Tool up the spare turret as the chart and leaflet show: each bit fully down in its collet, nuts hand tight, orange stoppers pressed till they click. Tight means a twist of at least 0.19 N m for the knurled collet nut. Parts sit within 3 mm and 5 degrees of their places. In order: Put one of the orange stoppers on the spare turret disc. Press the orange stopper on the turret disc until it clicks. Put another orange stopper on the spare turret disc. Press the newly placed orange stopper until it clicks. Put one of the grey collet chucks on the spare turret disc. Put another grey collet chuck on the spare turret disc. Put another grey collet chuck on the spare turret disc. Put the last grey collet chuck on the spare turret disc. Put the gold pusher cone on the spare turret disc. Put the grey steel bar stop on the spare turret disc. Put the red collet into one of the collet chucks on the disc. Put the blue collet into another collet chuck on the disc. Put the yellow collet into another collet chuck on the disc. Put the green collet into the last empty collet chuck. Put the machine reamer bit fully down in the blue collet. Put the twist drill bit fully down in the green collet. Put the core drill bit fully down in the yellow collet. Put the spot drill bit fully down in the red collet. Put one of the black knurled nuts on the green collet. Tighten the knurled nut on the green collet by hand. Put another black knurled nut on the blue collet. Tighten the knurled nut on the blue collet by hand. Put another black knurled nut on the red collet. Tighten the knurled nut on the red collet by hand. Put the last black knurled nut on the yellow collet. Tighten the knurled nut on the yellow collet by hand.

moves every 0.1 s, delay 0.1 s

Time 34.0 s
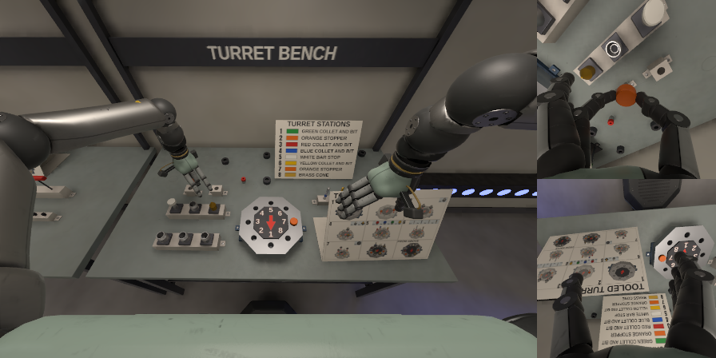C550 R567599311500600499400500499126t500425645i523574647m500574647r477574647e628512274 L424642367500600501427499568024t500521644i523422645m500479646r477414641e393545306 E500550

L540500467500510500500r500505503
L540499468500509500500r500505502e507494504
L541499466499509499500e513489507
L541498467499510499500
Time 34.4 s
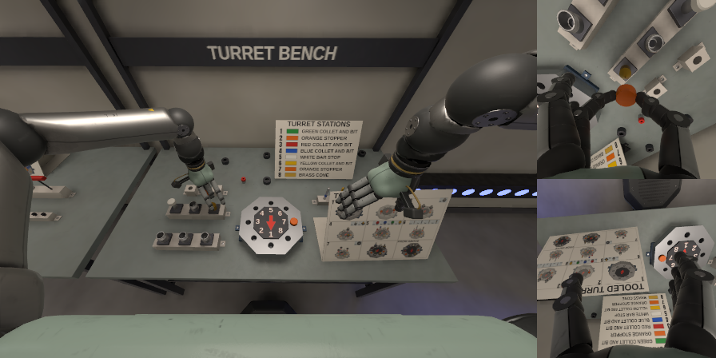C550 R567598311500600499400500499126t500425645i523574647m500574647r477574647e629511274 L444642352500600500439499579024t500521644i523422645m500479646r477422645e394541306 E500550

L541499467500510500500
L540500467500509500500
L540499467499510499500
L539500467499510499500
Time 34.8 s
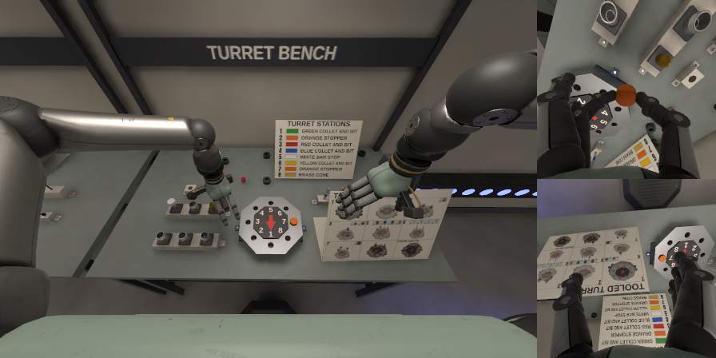C550 R567598311500600499400500499126t500425645i523574647m500574647r477574647e628511274 L462642338500600500451500587024t500521644i523422645m500479646r477422645e401541311 E500550

L539503467500509500500e527502513
L540508467500509500500e533504515
L537516470500510500500
L532525475500510499500
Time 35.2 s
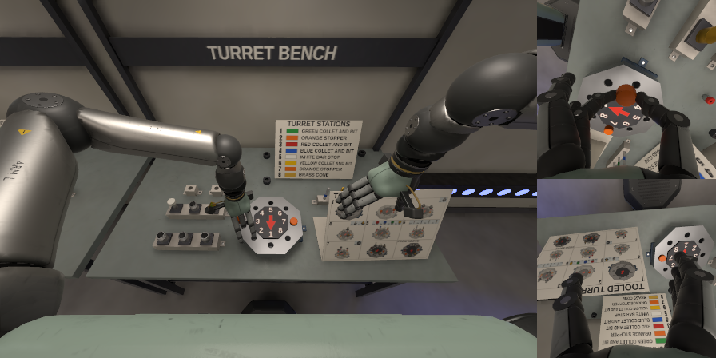C550 R567599311500600499400500499126t500425645i523574647m500574647r477574647e628512274 L477645327499600500462500593024t500521644i523422645m500479646r477422645e410543315 E500550

L523533480499509499500
L511531489500506499500
L503523495500504499500
L500511497
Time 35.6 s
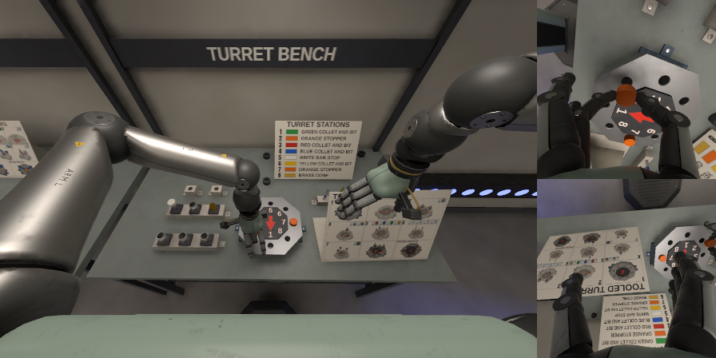C550 R567599311500600499400500499126t500425645i523574647m500574647r477574647e628511275 L486660320500600500474500597024t500521644i523422645m500479646r477422645e421554319 E500550

hold
L499499499501500500500
hold
hold
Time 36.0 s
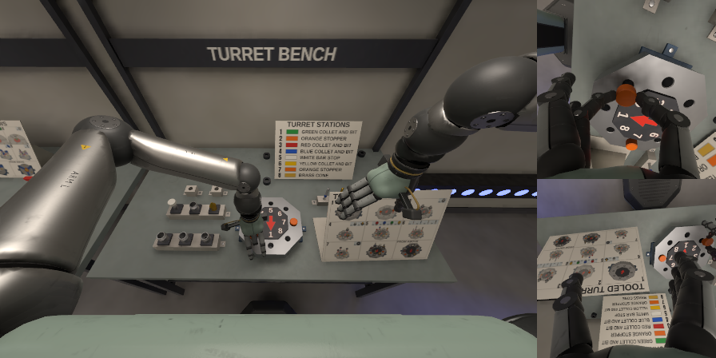C550 R567599311500600499400500499126t500425645i523574647m500574647r477574647e628511275 L486660320500600500474500597024t500521644i523422645m500479646r477422645e422554319 E500550

hold
hold
L498499501
hold
hold
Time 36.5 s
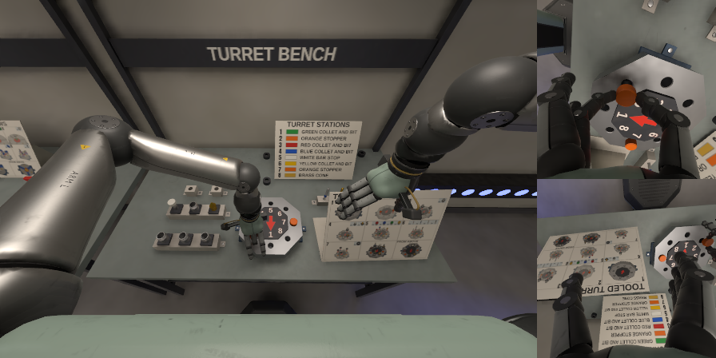C550 R567599311500600499400500499126t500425645i523574647m500574647r477574647e628511275 L486660320500600500474500597024t500521644i523422645m500479646r477422645e422554319 E500550

hold
Re499504500 L499494499500503501500
L499489499499507502500
L500490499499512504500
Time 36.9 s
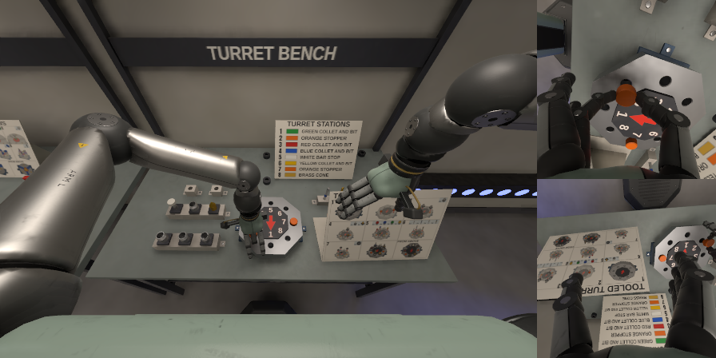C550 R567598311500600499400500499126t500425645i523574647m500574647r477574647e628511274 L486657320499600500479500598024t500521644i523422645m500479646r477422645e422551319 E500550

L500494499500516505500
L500497499500518506500
L500497499500518506500
L500496499500518506500
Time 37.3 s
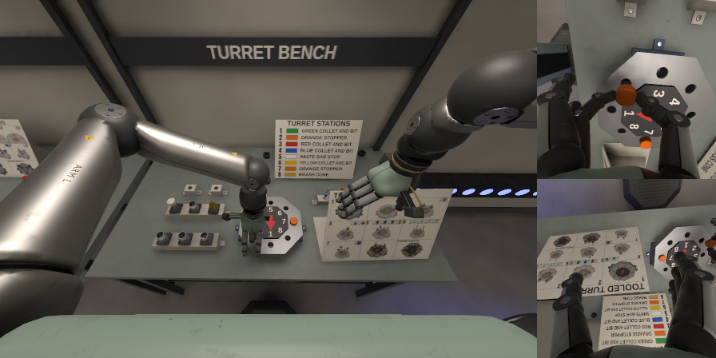C550 R567598311500600499400500499126t500425645i523574647m500574647r477574647e628511274 L486655320491600500501500600024t500521644i523422645m500479646r477422645e428549321 E500550

L499496499501518507500e525485502
L499497498501518506500e529479500
L500496498501518506500
L499496498502518506500
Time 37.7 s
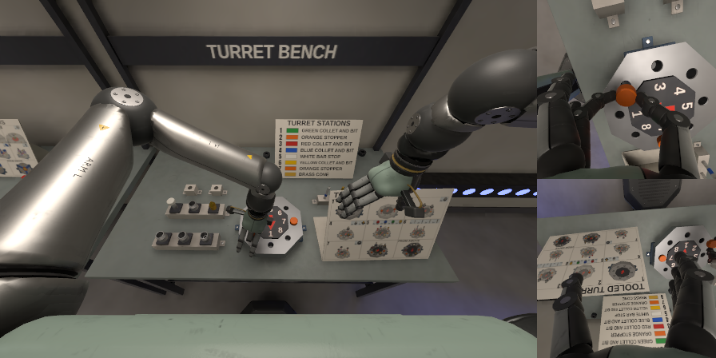C550 R567597311500600499400500499126t500425645i523574647m500574647r477574647e628511274 L486653320481598505531501595024t500521644i523422645m500479646r477422645e440540321 E500550

L499496498503518505500
L499497497503518505500
L499498497503518505500
L500499497504518505500
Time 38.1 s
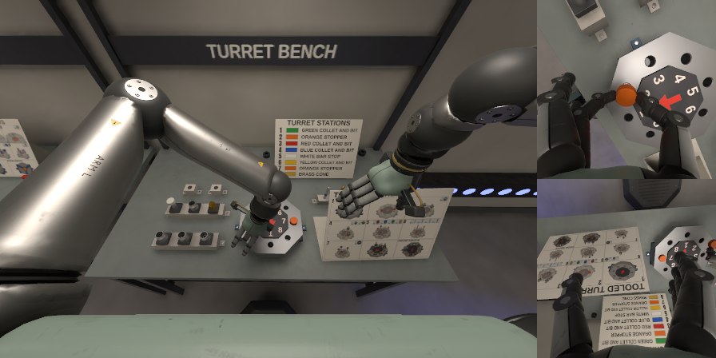C550 R567597311500600499400500499126t500425645i523574647m500574647r477574647e628510274 L486652320477596514553501585024t500521644i523422645m500479646r477422645e445538321 E500550

L500501496504518505500
L499502496504518504500
L499503497504518504500
L499503498505518504500
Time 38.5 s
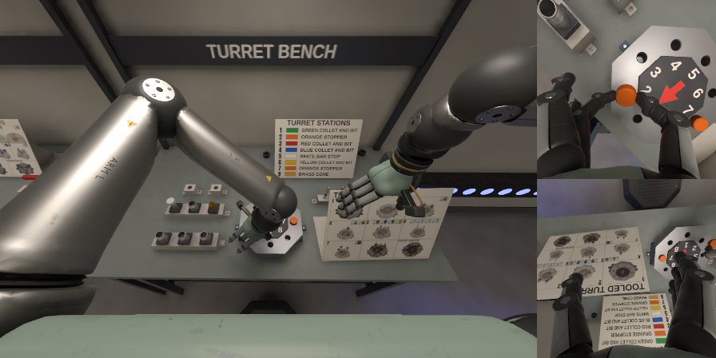C550 R567597311500600499400500499126t500425645i523574647m500574647r477574647e628511274 L486652319476593526574501567024t500521644i523422645m500479646r477422645e452537320 E500550

L499502498505518503500e516498497
L499502497505518503500
L498502497505518503500
L498503497506518502500
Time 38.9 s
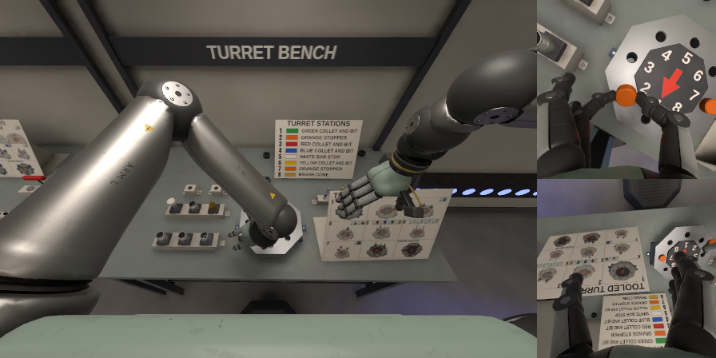C550 R567598311500600499400500499126t500425645i523574647m500574647r477574647e628511274 L486655319479590539589501545024t500521644i523422645m500479646r477422645e459538319 E500550

L498503498506518501500
L498503498506518501500e501510501
L498502498506518501500
L498502498506518501500
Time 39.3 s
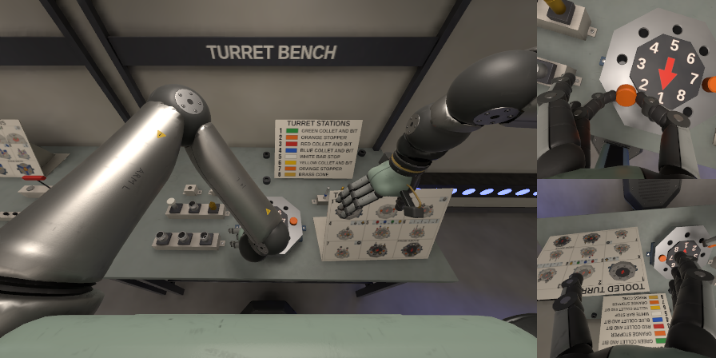C550 R567598311500600499400500499126t500425645i523574647m500574647r477574647e628511275 L486656319491585552599501515024t500521644i523422645m500479646r477422645e462541319 E500550

L498503498506518500500
L499503497506518500500m500548468e497510502
L499503498506518499500e488512505
L498504498506517499500e477515505
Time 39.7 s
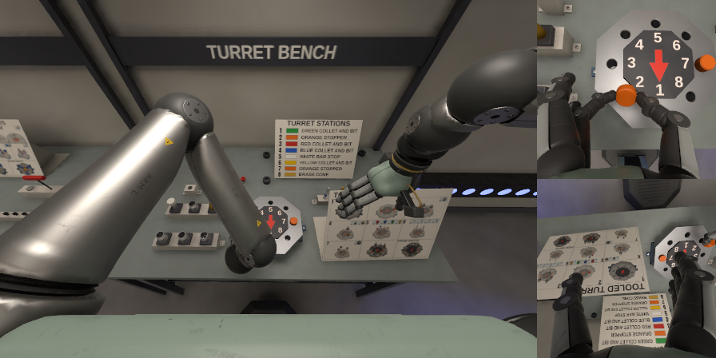C550 R567598311500600499400500499126t500425645i523574647m500574647r477574647e628511275 L486657319504580559600502491024t500521644i523422645m500479646r477422645e463543319 E500550

L497505498505514499500e471515506
L498504498503508499500e478509504
Le491502502
hold
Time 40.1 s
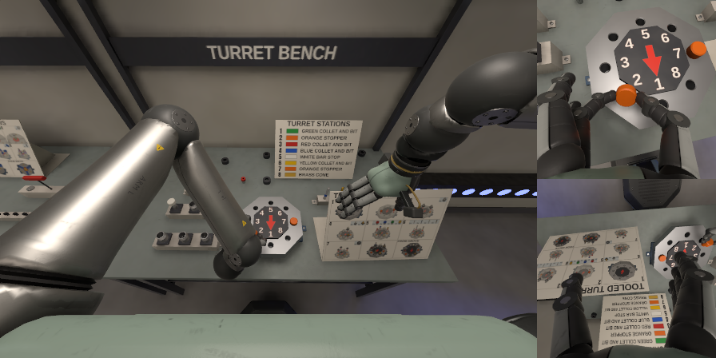C550 R567599311500600499400500499126t500425645i523574647m500574647r477574647e628511275 L486660319515577562597502475024t500521644i523422645m500479646r477422645e454550321 E500550

L500499498
hold
L498499499499500500500
L497500500493500502500e476485503
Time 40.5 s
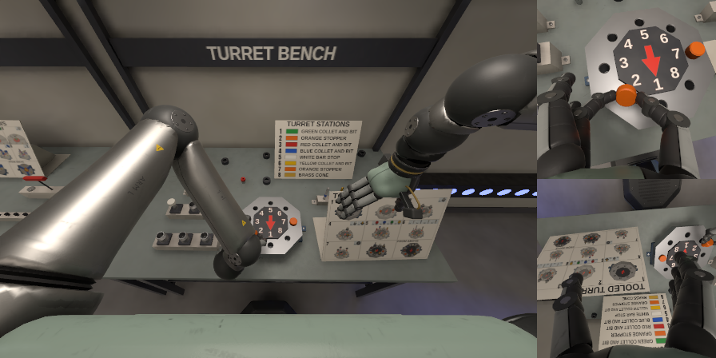C550 R567599311500600499400500499126t500425645i523574647m500574647r477574647e628511275 L486660319515577562597502475024t500521644i523422645m500479646r477422645e453550321 E500550

L498500501487500504500e459480502
L501500501483501505500e454484500
L502499501482501505500e457494499
L501500502483500504500e463502498
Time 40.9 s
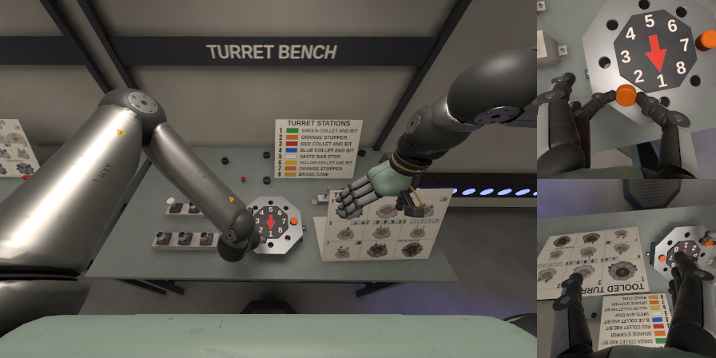C550 R567598311500600499400500499126t500425645i523574647m500574647r477574647e628511274 L486660319509590543597503474024t500521644i523422645m500479646r477422645e436543321 E500550

L500500502483500504500e472505498
L500501502482500505500
L499501502483500505500
L499501502483500505500
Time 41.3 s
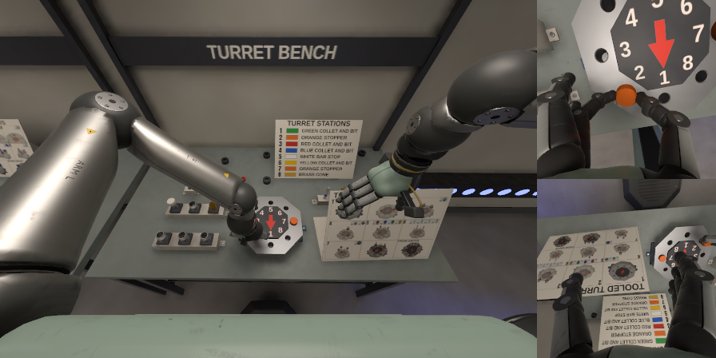C550 R567598311500600499400500499126t500425645i523574647m500574647r477574647e628511274 L486661320503598519597502474024t500521644i523422645m500479646r477422645e429543321 E500550

L500501502484500505500
L500502501490500503500
L499504499
L498504499
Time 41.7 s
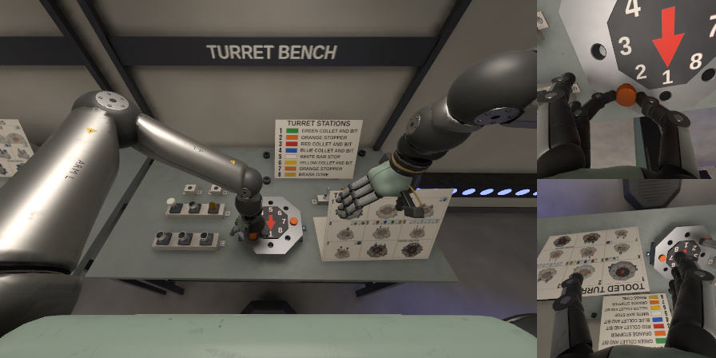C550 R567598311500600499400500499126t500425645i523574647m500574647r477574647e628511274 L486662321498600503596502474024t500521644i523422645m500479646r477422645e430544321 E500550

L498504499
L499504499
L499505499
L499505499
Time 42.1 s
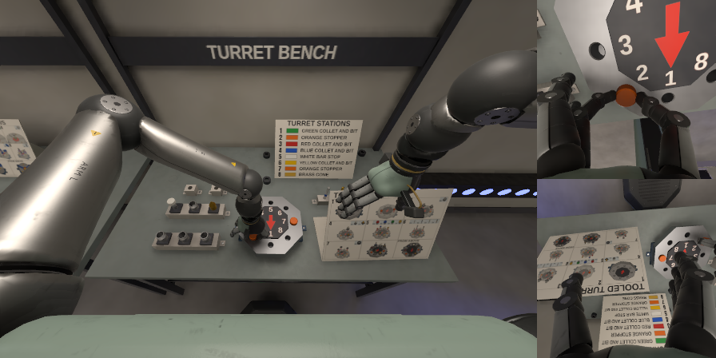C550 R567598311500600499400500499126t500425645i523574647m500574647r477574647e628511274 L486664321498600503596503474024t500521644i523422645m500479646r477422645e430545321 E500550

L499504500
L499502500
L499501499
hold
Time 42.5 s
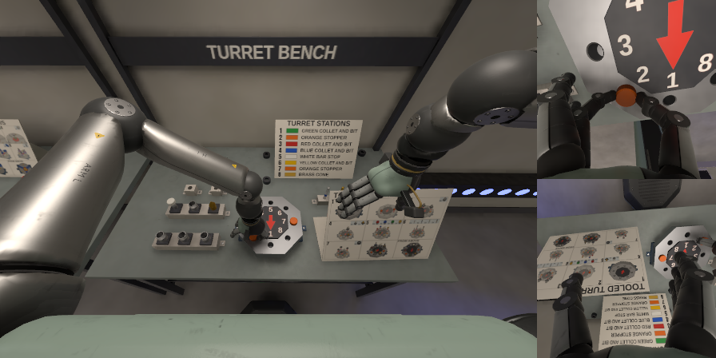C550 R567598311500600499400500499126t500425645i523574647m500574647r477574647e628511274 L486665321498600503596503474024t500521644i523422645m500480646r477422645e430546321 E500550

hold
Lt500477490m500539479
L499500499500501500500t500492497m500515495
Lt500501500m500500501
Lm500499500
L500498499
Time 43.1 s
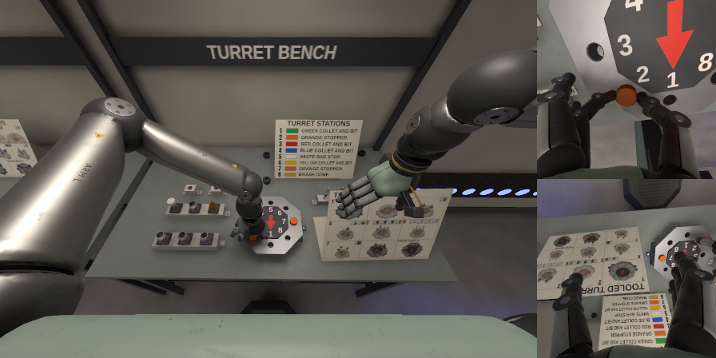C550 R567598311500600499400500499126t500425645i523574647m500574647r477574647e628511274 L486665321498600503596503473028t500523644i523422645m500478647r477422645e430546321 E500550

L499496499t500500499m500500499
L499492499t500502500m500498500
L499488499t500504500m500497500
L499487499
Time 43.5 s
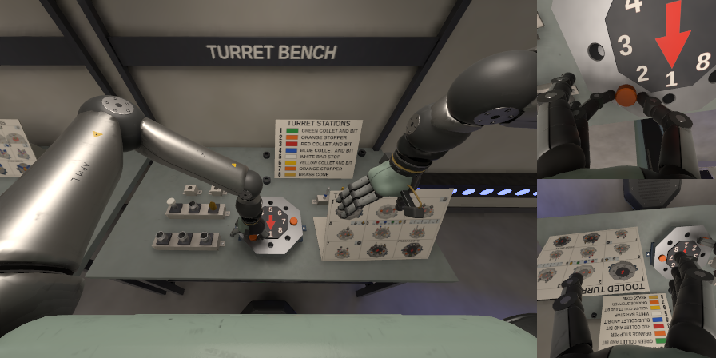C550 R567598311500600499400500499126t500425645i523574647m500574647r477574647e628511274 L486663321498600503596503473031t500525644i523422645m500476646r477422645e430544321 E500550

L499490499t500502500i500492496r500492496
L499494499t500501501i500484491m500499500r500486492
Lt500501501i500483490m500499500r500486492
Li500485490r500487492
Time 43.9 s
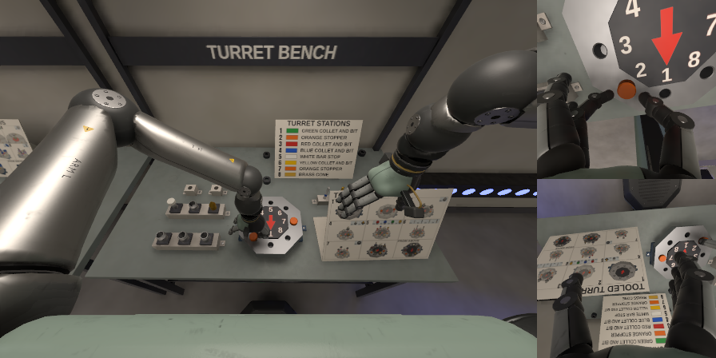C550 R567598311500600499400500499126t500425645i523574647m500574647r477574647e628511274 L486660321498600503596503473036t500527644i523412640m500474647r477413640e429542321 E500550

Lt500501500i500490493r500490493
Lt500498500i500493494m500502500r500491493
L499501499t500495500m500505500r500494495
L499503499
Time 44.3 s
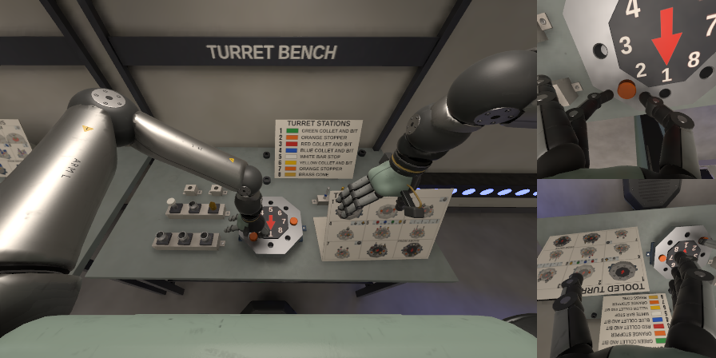C550 R567598311500600499400500499126t500425645i523574647m500574647r477574647e628511274 L486660321498600503596503473035t500527645i523399631m500474647r477400631e429542321 E500550

L498504499t500495500m500505500
L498504499t500495500m500505500
L498505499t500495500m500505500
L499505499t500495500m500505500
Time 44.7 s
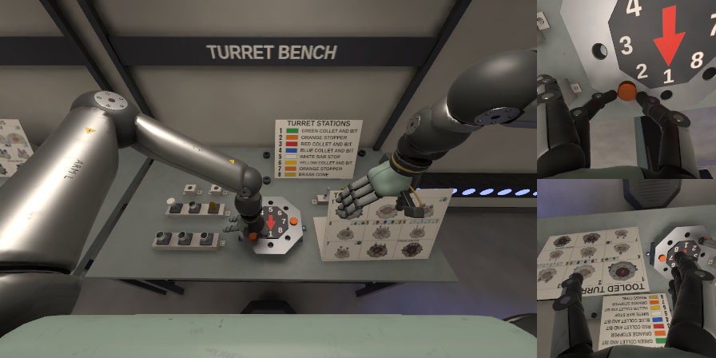C550 R567598311500600499400500499126t500425645i523574647m500574647r477574647e628511274 L486662321498600503596503473023t500521645i523402633m500480647r477398630e429544321 E500550

L499505499t500495500m500505500
L499505499t500499500m500501500
L498507499t500496499i500497497m500509497r500502501
L498510499i500498498r500503503
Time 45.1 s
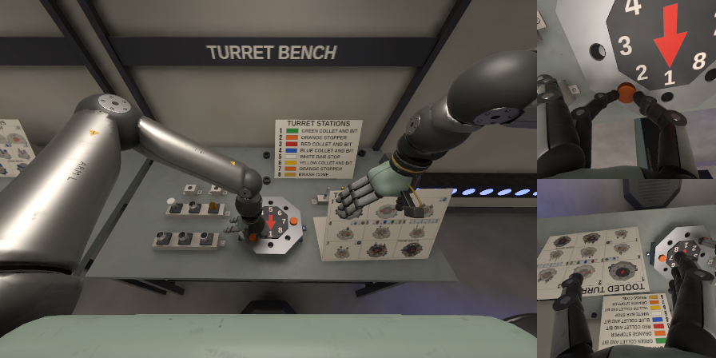C550 R567598311500600499400500499126t500425645i523574647m500574647r477574647e628511275 L486663321498600503596502473019t500518645i523402633m500481647r477398630e430545321 E500550

L497511499r500504503
L497513499t500496499i500497498r500503503
L497514499
L499500500500500500500
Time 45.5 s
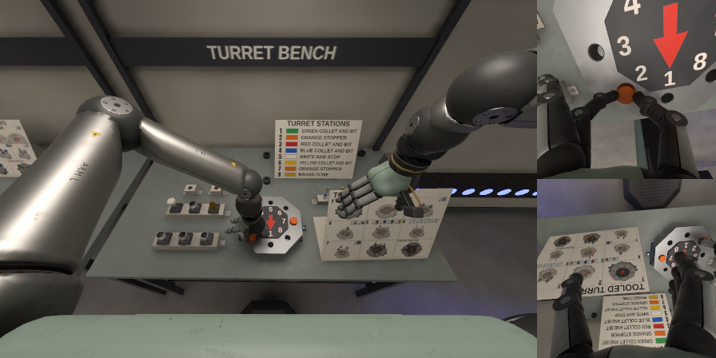C549 R567598312500600499400500499126t500425645i523574647m500574647r477574647e628511276 L486664322499600504596502473019t500518644i523402634m500481646r477401633e430546322 E500550

L497499500i500499499r500499499
Lm500509498
Li500501501m500507498r500499499
L499502499i500502501
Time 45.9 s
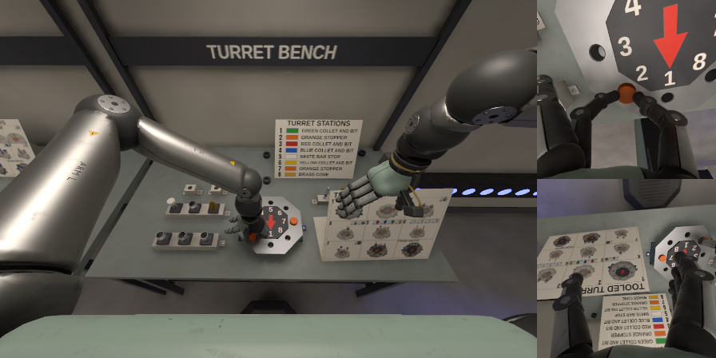C550 R567598311500600499400500499126t500425645i523574647m500574647r477574647e628511274 L486663321499600503596502473017t500518644i523401632m500483646r477403634e429545321 E500550

Li500501501
L497500499500499500500t500497499i500499500m500505499r500498499
L494490499499495500500t500499500m500502500r500499499
L489479499499490501500t500501500m500499500r500501500
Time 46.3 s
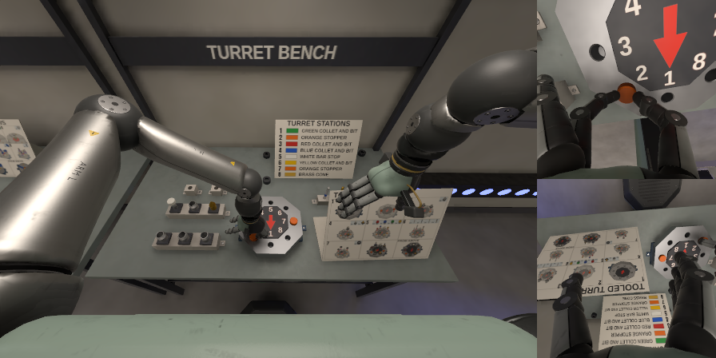C550 R567598311500600499400500499126t500425645i523574647m500574647r477574647e628511274 L486662321499600503597502474016t500518644i523401632m500484646r477403634e428544321 E500550

L481478498500486500500t500503500i500499499m500496500r500499499
L473484498500483500500t500507501i500497497m500492501r500497497
L468489499500481500500t500510501i500496496m500490501r500495496
L467491499499481500500t500512501m500488501
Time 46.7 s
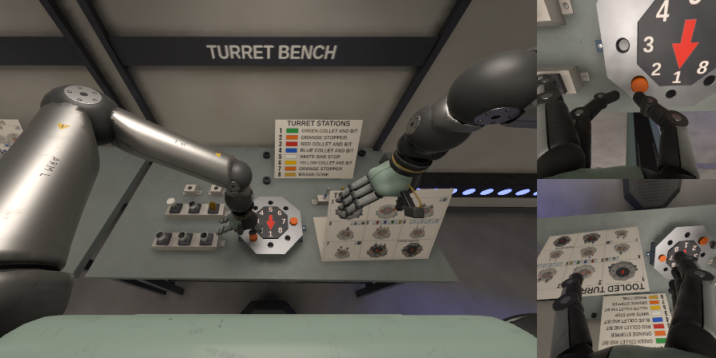C550 R567598311500600499400500499126t500425645i523574647m500574647r477574647e628511274 L478655320498600502600502492021t500520644i523402633m500481646r477402633e420540318 E500550

L467493499499481500500t500511500i500497498m500490500r500497498
L468495499499481500500t500507500i500495496
L467496499500481500500i500496496e468497485
L468497498500481499500i500497497
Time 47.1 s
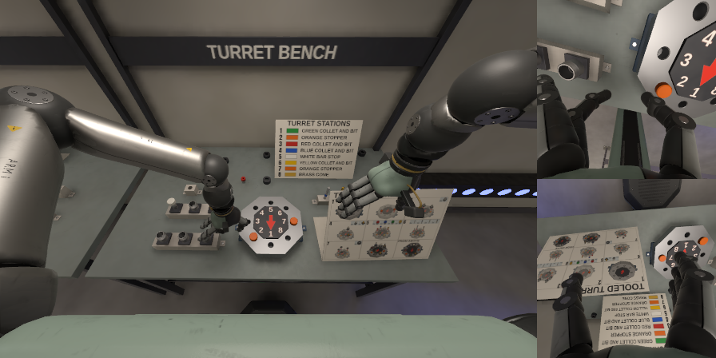C550 R567598311500600499400500499126t500425645i523574647m500574647r477574647e628511274 L464652320498600501598502522045t500532645i523400632m500469647r477397629e406539313 E500550

L468497499500481499500e466507481
L468499499499481500500i500496496e466513480
L467501499499481500500e469509479
L468504499500481500500
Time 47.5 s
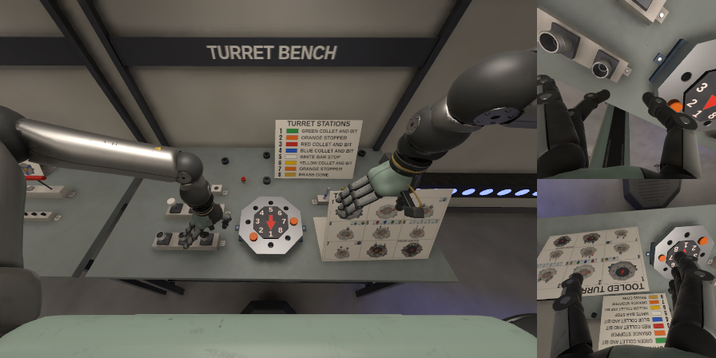C550 R567598311500600499400500499126t500425645i523574647m500574647r477574647e628511274 L449651320499600499586501552047t500533645i523400632m500468647r477398629e388542302 E500550

L474510499500483500500
L481516498500486500500
L490511499500492500500e494512495
L497504499500497500500e496507497
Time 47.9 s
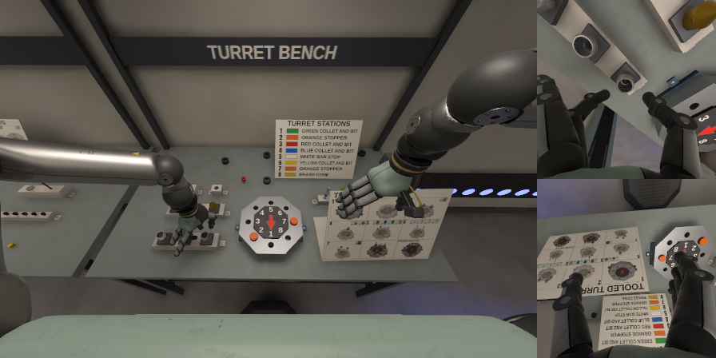C550 R567598311500600499400500499126t500425645i523574647m500574647r477574647e629511275 L439656320500600499571501570047t500533645i523400632m500468647r477398629e381546296 E500550

hold
L501499499
L501499499t500499500i500497497m500502500
L501505498501500500500t500497499i500497498m500504499
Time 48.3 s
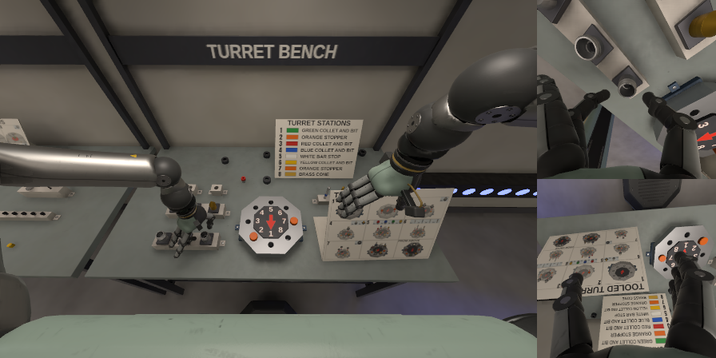C550 R567597311500600499400500499126t500425645i523574647m500574647r477574647e628511274 L439656320500600499571501571047t500533645i523400632m500468647r477398629e381546296 E500550

L502511498t500492499i500499499m500511498r500502502
L502516499t500498500i500497497m500502500r500500499
L500518499t500501501m500498501
L500516499501499500500m500495501r500498498
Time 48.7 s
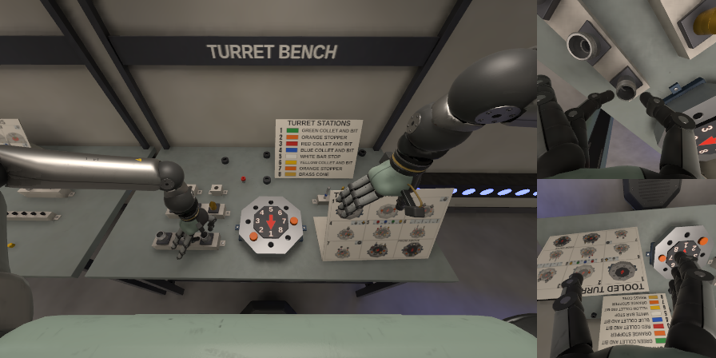C550 R567597311500600499400500499126t500425645i523574647m500574647r477574647e628511274 L439662320500600500571500571037t500529645i523399630m500474646r477399631e382550298 E500550

L500511499t500502500r500498498
L500506498
L500501499r500496496
Lr500496496
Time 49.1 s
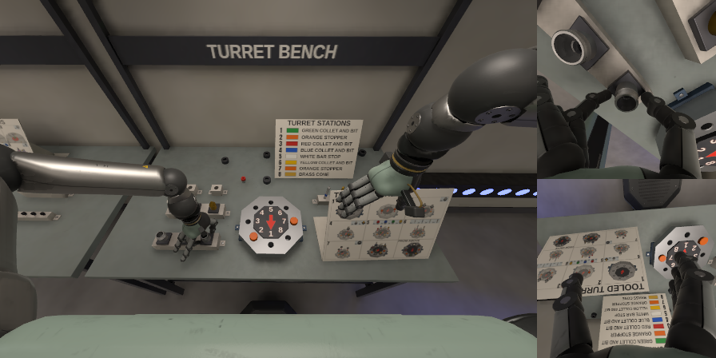C550 R567597311500600499400500499126t500425645i523574647m500574647r477574647e628511274 L439666319500600500570500571043t500531645i523397629m500470646r477401633e383552298 E500550

hold
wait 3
L501499499
hold
hold
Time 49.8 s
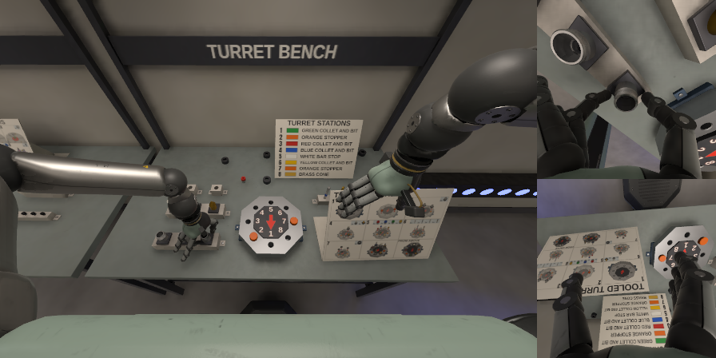C550 R567597311500600499400500499126t500425645i523574647m500574647r477574647e628511274 L439666320500600500570500571043t500531645i523397629m500470646r477401632e383552298 E500550

L500500499
hold
Lt500497500m500503500r500496497
Lt500493500m500507500
Lt500490500m500510500
Lt500489500m500511500
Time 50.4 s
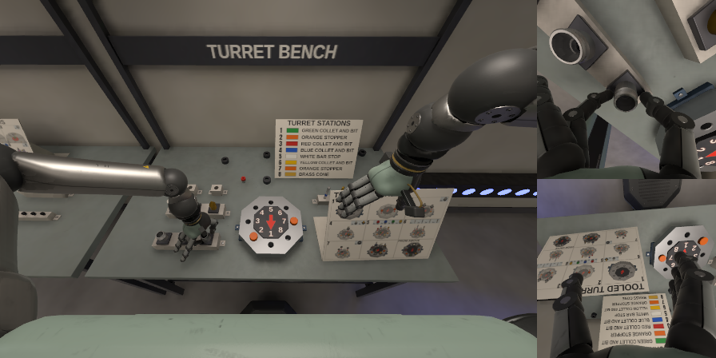C550 R567597311500600499400500499126t500425645i523574647m500574647r477574647e628511274 L439666320500600500570500571033t500526645i523397629m500476647r477398630e383552298 E500550

Lt500493498i500502502m500511497r500501501
Lt500484493i500505505m500527487r500504503
Lt500473486i500506505m500543474r500506505
Lt500470484i500506505m500545472r500506505
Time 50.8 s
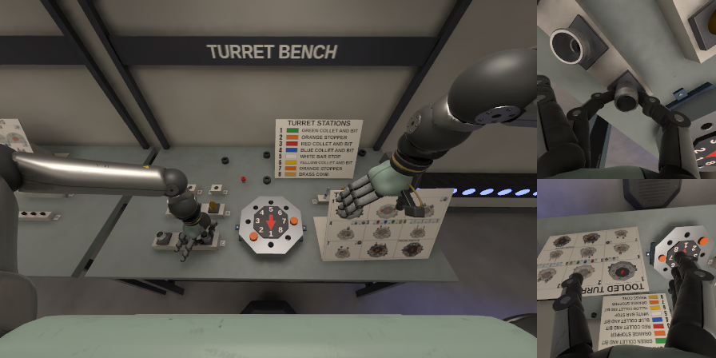C550 R567597311500600499400500499126t500425645i523574647m500574647r477574647e628511274 L439666319500600500570500571026t500523644i523401633m500479646r477401633e383552298 E500550

Lt500468484i500506505m500546472r500506505
Li500506505r500506505
Li500507505r500507505
Li500505503
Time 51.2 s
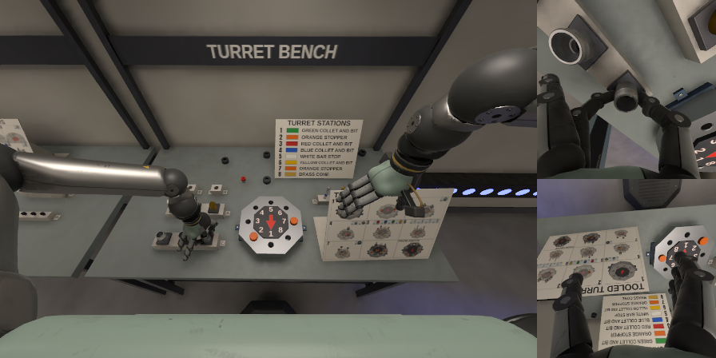C550 R567597311500600499400500499126t500425645i523574647m500574647r477574647e628511274 L439666319500600500570500571026t500522644i523407637m500479646r477407637e383552298 E500550

hold
L500493499i500503502
L500482499i500505503
L500468499
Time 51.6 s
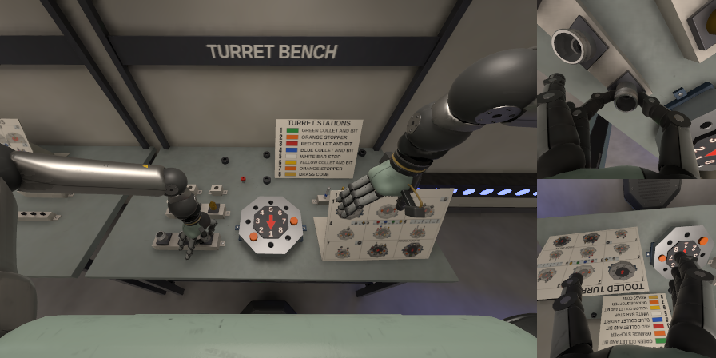C550 R567597311500600499400500499126t500425645i523574647m500574647r477574647e629511274 L440663319500600500570500572026t500522644i523413641m500479646r477414642e382550297 E500550

L500454499e494474493
L511453498e504474501
L530464496i500502501m500546471e518480515
L546477494e534487528
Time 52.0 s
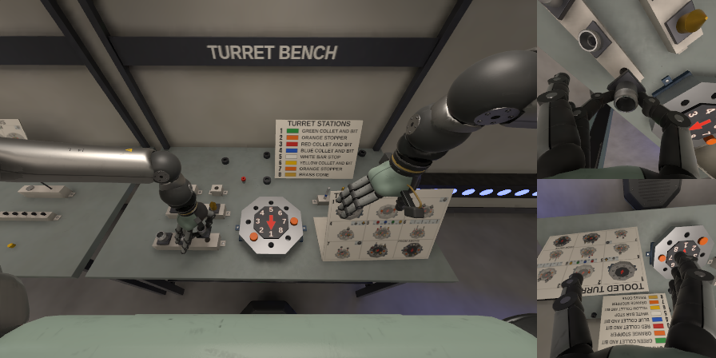C550 R567598311500600499400500499126t500425645i523574647m500574647r477574647e629511275 L446647319500600501570499572026t500522644i523416643m500479646r477414642e384541299 E500550

L553487495e545493533
L555493494e549499532
L556496493500501500500e550501529
L556497492e553502526
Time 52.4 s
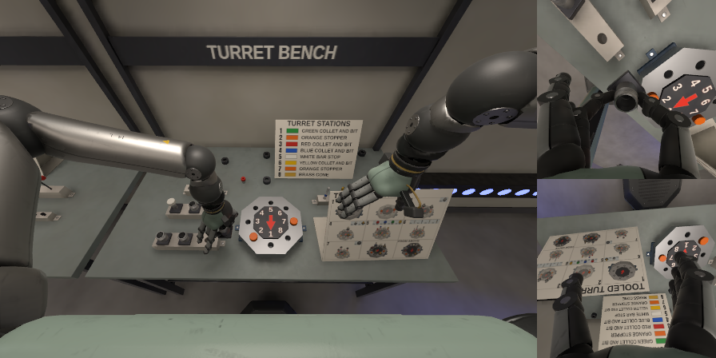C550 R567598311500600499400500499126t500425645i523574647m500574647r477574647e628511274 L466644317500600500570500571026t500522644i523417643m500479646r477414642e398540308 E500550

L554498492e554503521
L555500493e555504517
L553503493e552508513
L546508494e545510509
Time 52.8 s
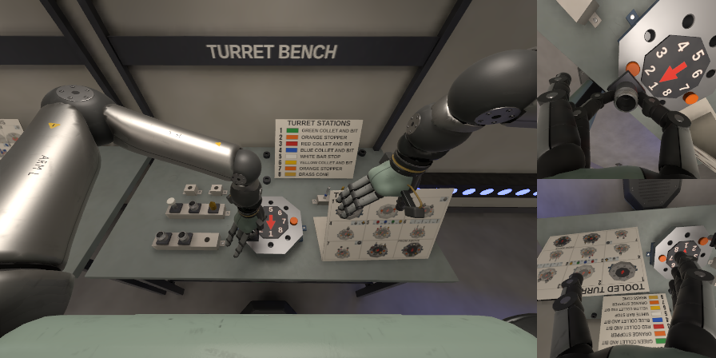C550 R567598311500600499400500499126t500425645i523574647m500574647r477574647e628511274 L490644315499600500570500571026t500522644i523417643m500479646r477414642e422541319 E500550

L533516495e534515505
L519515497500500499500e521512502
L506506498
hold
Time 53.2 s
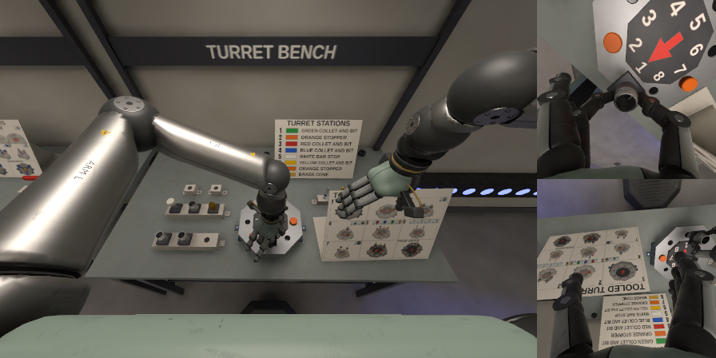C550 R566598311500600499400500499126t500425645i523574647m500574647r477574647e628511274 L503650313500600500570500571026t500522644i523418643m500479646r477414642e437546321 E500550

hold
hold
hold
L500499499
